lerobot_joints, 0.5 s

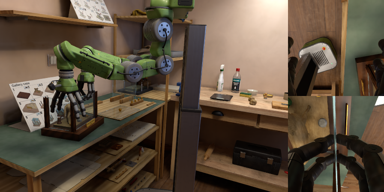R joints -34 5 65 37 138 129 -1, 488 105 1021, 1 10 -99, -99 16 0, 0, tips 18 -7 145, 18 6 146, -18 6 146, -18 -7 146. L joints 35 -9 76 46 119 149 -120, 440 450 1045, 0 0 -100, 92 -39 0, 126, tips 18 74 147, 18 -74 147, -18 -74 147, -18 74 147. Torso joints 825. Base. Camera 20 1378 1356, 10 -97 -23, -99 -11 4
{"right_j1.pos": -34.4, "right_j2.pos": 4.7, "right_j3.pos": 65.0, "right_j4.pos": 37.1, "right_j5.pos": 138.2, "right_j6.pos": 128.8, "right_j7.pos": -1.5, "right_grip.pos": 0, "right_thumb_x.pos": 18.1, "right_thumb_y.pos": -7.0, "right_thumb_z.pos": 145.5, "right_index_x.pos": 18.4, "right_index_y.pos": 6.1, "right_index_z.pos": 146.1, "right_middle_x.pos": -18.4, "right_middle_y.pos": 6.1, "right_middle_z.pos": 146.2, "right_ring_x.pos": -18.4, "right_ring_y.pos": -6.9, "right_ring_z.pos": 145.9, "left_j1.pos": 35.1, "left_j2.pos": -9.0, "left_j3.pos": 75.9, "left_j4.pos": 46.3, "left_j5.pos": 118.8, "left_j6.pos": 149.3, "left_j7.pos": -119.5, "left_grip.pos": 100, "left_thumb_x.pos": 18.4, "left_thumb_y.pos": 74.0, "left_thumb_z.pos": 146.6, "left_index_x.pos": 18.4, "left_index_y.pos": -74.1, "left_index_z.pos": 146.5, "left_middle_x.pos": -18.4, "left_middle_y.pos": -74.1, "left_middle_z.pos": 146.5, "left_ring_x.pos": -18.4, "left_ring_y.pos": 74.1, "left_ring_z.pos": 146.5, "t1.pos": 824.6, "forward.pos": 0.0, "left.pos": 0.0, "turn_left.pos": 0.0}

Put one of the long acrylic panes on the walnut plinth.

{"right_j1.pos": -34.5, "right_j2.pos": 4.5, "right_j3.pos": 64.9, "right_j4.pos": 37.4, "right_j5.pos": 138.3, "right_j6.pos": 128.7, "right_j7.pos": -1.3, "right_grip.pos": 4, "right_thumb_x.pos": 18.1, "right_thumb_y.pos": -9.6, "right_thumb_z.pos": 145.2, "right_index_x.pos": 18.4, "right_index_y.pos": 9.3, "right_index_z.pos": 145.6, "right_middle_x.pos": -18.4, "right_middle_y.pos": 9.9, "right_middle_z.pos": 146.1, "right_ring_x.pos": -18.4, "right_ring_y.pos": -10.7, "right_ring_z.pos": 146.1, "left_j1.pos": 35.1, "left_j2.pos": -9.0, "left_j3.pos": 75.8, "left_j4.pos": 46.3, "left_j5.pos": 118.8, "left_j6.pos": 149.3, "left_j7.pos": -119.5, "left_grip.pos": 100, "left_thumb_x.pos": 18.4, "left_thumb_y.pos": 74.0, "left_thumb_z.pos": 146.6, "left_index_x.pos": 18.4, "left_index_y.pos": -74.1, "left_index_z.pos": 146.5, "left_middle_x.pos": -18.4, "left_middle_y.pos": -74.1, "left_middle_z.pos": 146.5, "left_ring_x.pos": -18.4, "left_ring_y.pos": 74.1, "left_ring_z.pos": 146.5, "t1.pos": 824.6, "forward.pos": 0.0, "left.pos": 0.0, "turn_left.pos": 0.0}
